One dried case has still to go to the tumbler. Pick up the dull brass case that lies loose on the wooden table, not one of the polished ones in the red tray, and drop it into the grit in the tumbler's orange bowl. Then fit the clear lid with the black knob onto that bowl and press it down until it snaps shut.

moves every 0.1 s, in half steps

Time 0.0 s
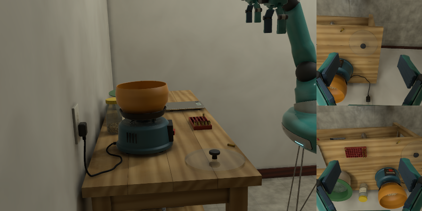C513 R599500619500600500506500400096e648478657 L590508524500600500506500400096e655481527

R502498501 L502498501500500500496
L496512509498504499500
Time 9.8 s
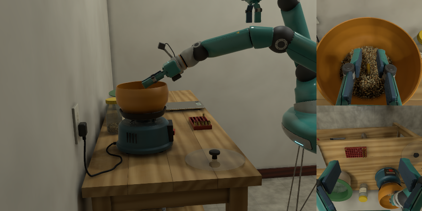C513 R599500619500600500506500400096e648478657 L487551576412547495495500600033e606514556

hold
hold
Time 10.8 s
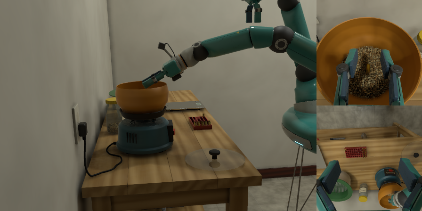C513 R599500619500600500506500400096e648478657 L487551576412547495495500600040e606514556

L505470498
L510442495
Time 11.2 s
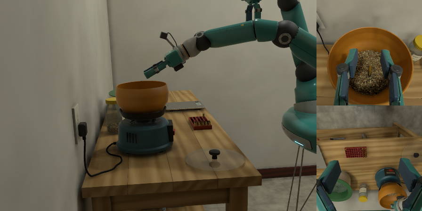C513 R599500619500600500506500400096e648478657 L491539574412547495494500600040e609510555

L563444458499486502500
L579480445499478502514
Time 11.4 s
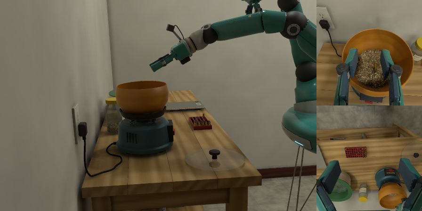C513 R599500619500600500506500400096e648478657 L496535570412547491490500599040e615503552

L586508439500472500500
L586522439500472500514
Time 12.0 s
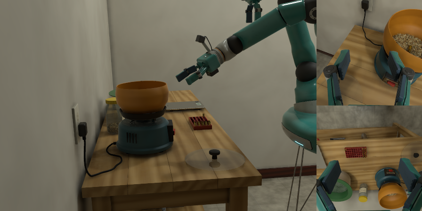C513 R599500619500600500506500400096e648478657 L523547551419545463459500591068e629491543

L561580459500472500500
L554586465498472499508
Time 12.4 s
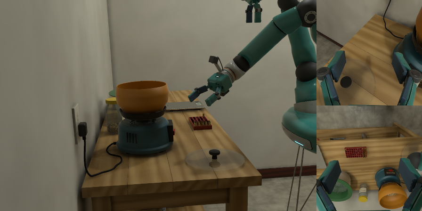C513 R599500619500600500506500400096e648478657 L535566544428545447441500581081e625493544

L547592473499472502500
L547592473498472499508
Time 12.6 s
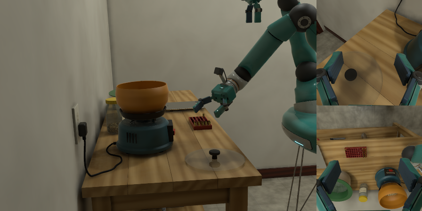C513 R599500619500600500506500400096e648478657 L540576541433544440433499574088e621497546

L546592475498472499500
L543584478500474500505
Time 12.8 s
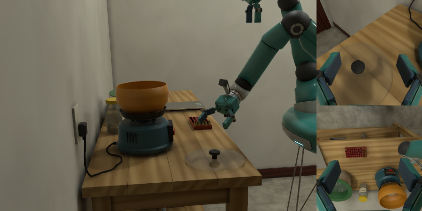C513 R599500619500600500506500400096e648478657 L544586538440544434426500567094e615502548

L535568481500480500500
L525548486500484500500
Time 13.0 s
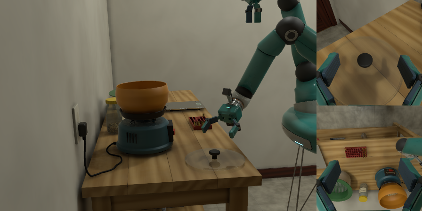C513 R599500619500600500506500400096e648478657 L548593536444544430422500562096e611507549

L516524493
hold
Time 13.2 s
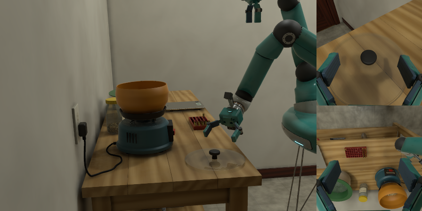C513 R599500619500600500506500400096e648478657 L549595536446544428420500560096e610509550

hold
hold
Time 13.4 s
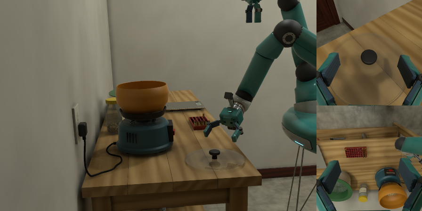C513 R599500619500600500506500400096e648478657 L549595536446544428420500560096e610509550

hold
hold
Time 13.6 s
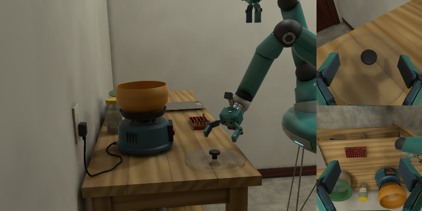C513 R599500619500600500506500400096e648478657 L549595536446544428420500560096e610509550

hold
hold
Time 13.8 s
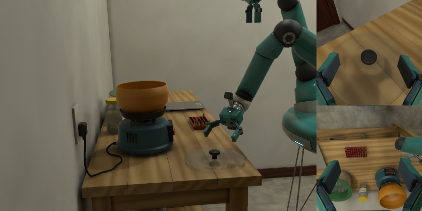C513 R599500619500600500506500400096e648478657 L549595536446544428420500560096e610509550

hold
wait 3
L495516492500500500486
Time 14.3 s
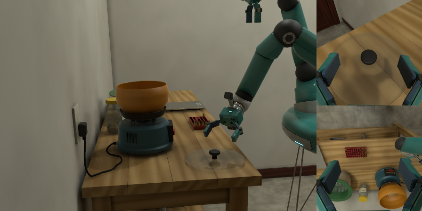C513 R599500619500600500506500400096e648478657 L549595536446544428420500560096e610509550

L489534483500500500473
L484544479
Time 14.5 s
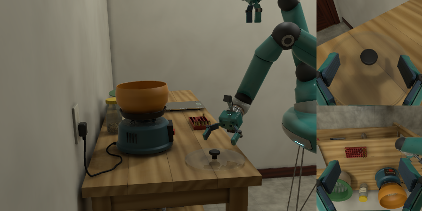C513 R599500619500600500506500400096e648478657 L548598534446544428420500560095e608512549

L484542481500500500466
L489534483
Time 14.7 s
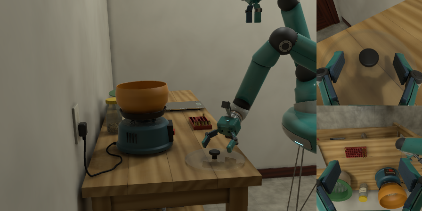C513 R599500619500600500506500400096e648478657 L546602533446544428420500560083e605516548

L494522489
L498510495
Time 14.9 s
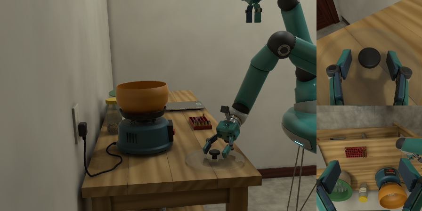C513 R599500619500600500506500400096e648478657 L545606531446544428420500560061e604519547

hold
hold
L502496501500500500460
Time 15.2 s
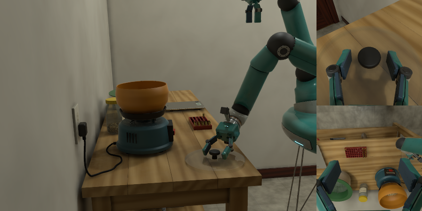C513 R599500619500600500506500400096e648478657 L545607531446544428420500560061e604519547

L502496501500500500460
L502496501500500500460
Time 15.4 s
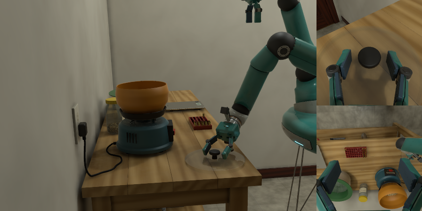C513 R599500619500600500506500400096e648478657 L545607531446544428420500560061e604519547

hold
L500498500500500500460
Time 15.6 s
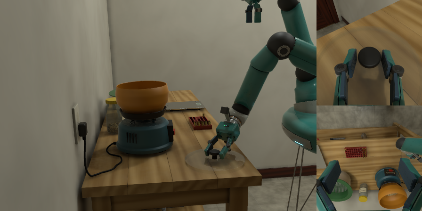C513 R599500619500600500506500400096e648478657 L545607531446544428420500560038e604519547

L501498498500500500460
L501498498500500500490
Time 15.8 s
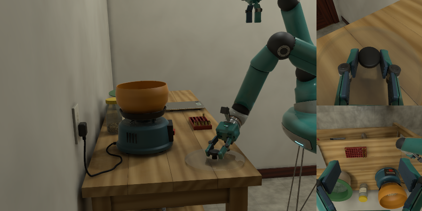C513 R599500619500600500506500400096e648478657 L545607531446544428420500560036e604519547

L501498498500500500490
L502498501500500500490
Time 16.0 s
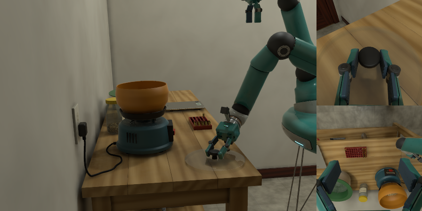C513 R599500619500600500506500400096e648478657 L545607531446544428420500560036e604519547

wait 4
L500498500
hold
hold
L500470500
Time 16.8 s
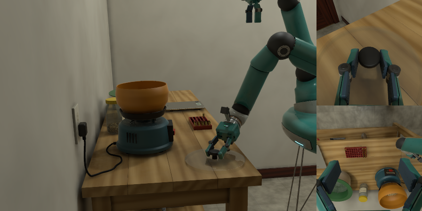C513 R599500619500600500506500400096e648478657 L545607531446544428420500560036e604519547

L500440500
L497410503499504502500
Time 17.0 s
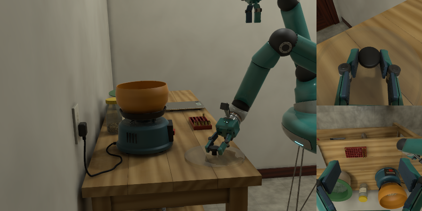C513 R598500619500600500506500400096e648478657 L544601531446544428420500560036e606515546

L493396508499510502500
L486390509500518500500
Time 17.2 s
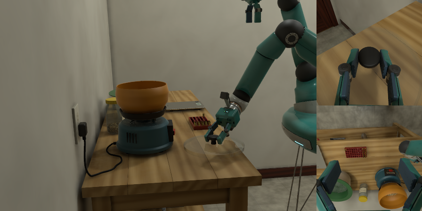C513 R599500619500600500506500400096e648478657 L544590531443544430422500563036e611507545

L480390512500522500500
L479390511500522500500
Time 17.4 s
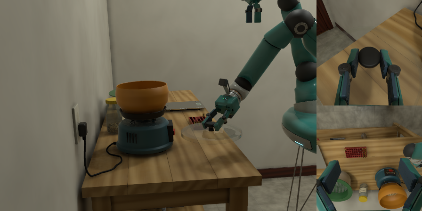C513 R599500619500600500506500400096e648478657 L542579533438544435428500569036e618500543

L480390514500524500500
L480390514500524500500
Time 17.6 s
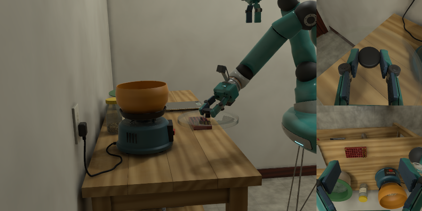C513 R599500619500600500506500400096e648478657 L539568534433544441434500575036e625494541

L480390514499524502500
L474392518499524502500
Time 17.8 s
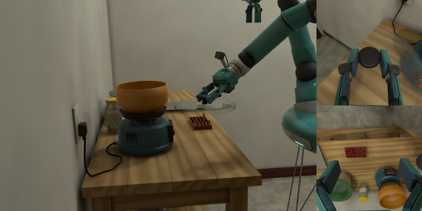C513 R599500619500600500506500400096e648478657 L537556536428544447441500580036e632489539

L468398522500524500500
L450414536500524500500
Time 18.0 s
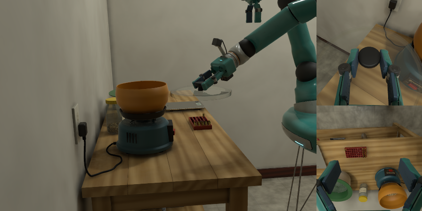C513 R599500619500600500506500400096e648478657 L534545538424544453448500585036e636487538

L432436549499524502500
L420464559499524502500
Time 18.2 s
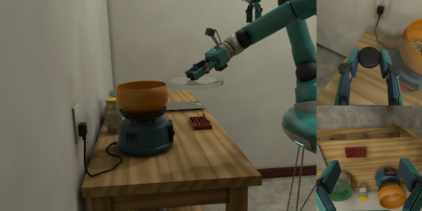C513 R599500619500600500506500400096e648478657 L527538543420544460455500589036e635487539

L413486565499524502500
L412498567500524500500
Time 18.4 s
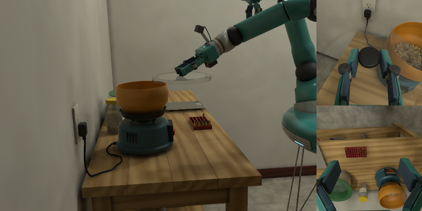C513 R599500619500600500506500400096e648478657 L517537550417544467463500593036e630490542

L412500567500524500500
L411500569499524502500
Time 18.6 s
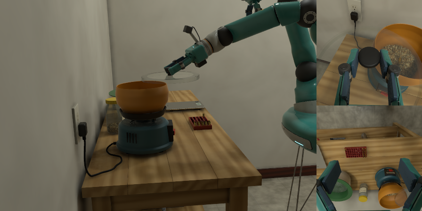C513 R599500619500600500506500400096e648478657 L508537557414545474471500596036e623495546

L413502570499524502500
L415508566499524502500
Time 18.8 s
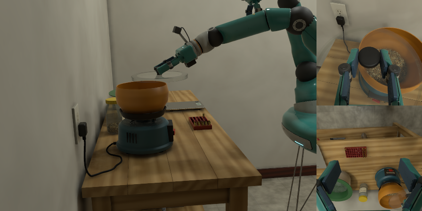C513 R599500619500600500506500400096e648478657 L501537562413544480478500597036e617501550

L421514562499524502500
L436518548499518502500
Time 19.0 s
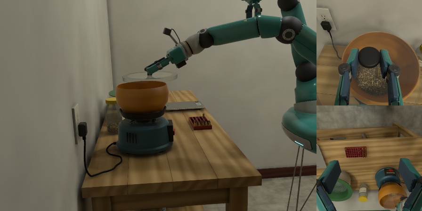C513 R599500619500600500506500400096e648478657 L492538569411544487486500599036e610509555

L455516534502514501500
L478510517
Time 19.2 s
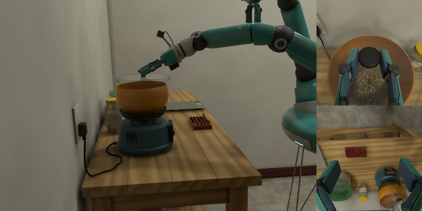C513 R599500619500600500506500400096e648478657 L484540575410544494493500600036e606515558

L493502506
hold
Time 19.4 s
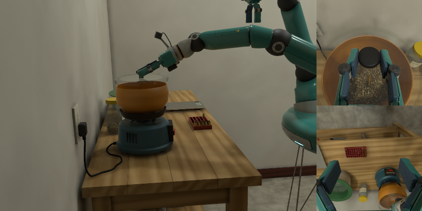C513 R599500619500600500506500400096e648478657 L483541575410544495495499600036e605517559

hold
hold
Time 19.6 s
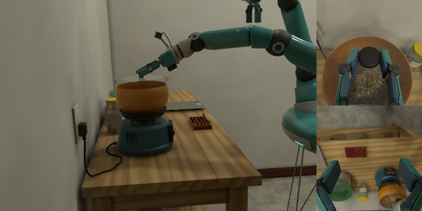C513 R599500619500600500506500400096e648478657 L483541575410544495495499600036e605517559

hold
hold
hold
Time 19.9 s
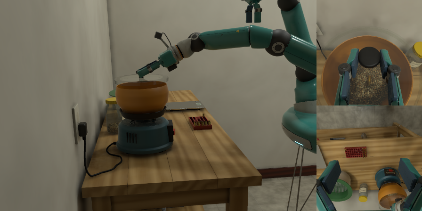C513 R599500619500600500506500400096e648478657 L483541575410544495494499600036e605517559

hold
hold
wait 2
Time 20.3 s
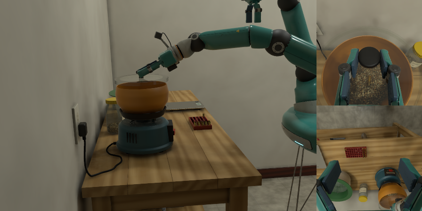C513 R599500619500600500506500400096e648478657 L483541575410544495494499600036e605517559

hold
L501504498
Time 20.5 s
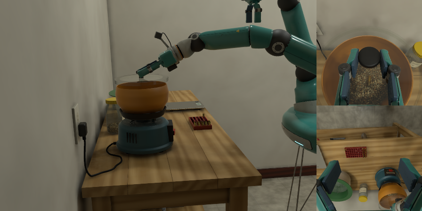C513 R599500619500600500506500400096e648478657 L483541575410544495494499600036e605517559

L499512497
L498516499
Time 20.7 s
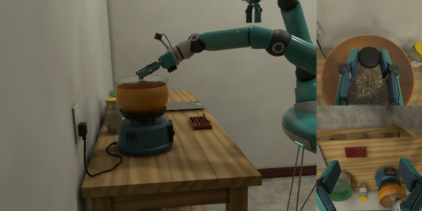C513 R599500619500600500506500400096e648478657 L483542575410544495495499600036e605518558

L500516500
L502516501
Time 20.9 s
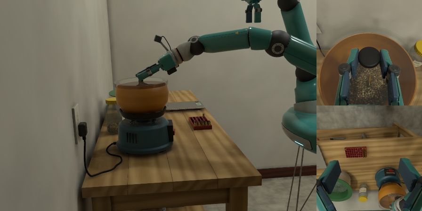C513 R599500619500600500506500400096e648478657 L483544575410544495494499600036e604518558

L503514499
L503516499
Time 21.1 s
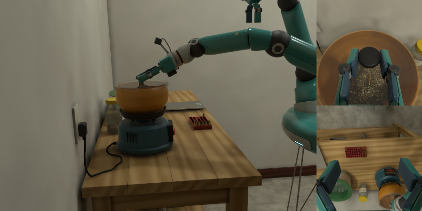C513 R599500619500600500506500400096e648478657 L483546575410544495495500600036e604518558

L502522501
L500530500
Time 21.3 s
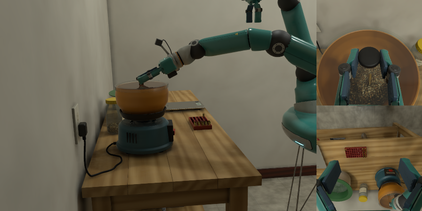C513 R599500619500600500506500400096e648478657 L483547575410543495495500600036e604518558

L500538500
R498498499 L500546500
